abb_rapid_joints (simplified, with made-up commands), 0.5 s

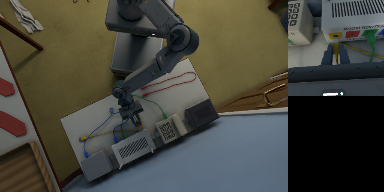R joints -49 69 -60 114 -44 -69 -120, 655 122 903, 64 43 -64, 56 -83 1, 15. Torso joints 573. Camera 629 155 1938, -12 -2 -99, -15 99 0
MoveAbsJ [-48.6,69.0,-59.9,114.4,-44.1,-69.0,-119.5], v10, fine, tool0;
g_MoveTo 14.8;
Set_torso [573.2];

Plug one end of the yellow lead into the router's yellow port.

MoveAbsJ [-48.2,69.5,-59.6,113.0,-44.3,-68.8,-119.3], v20, fine, tool0;
g_MoveTo 0.0;
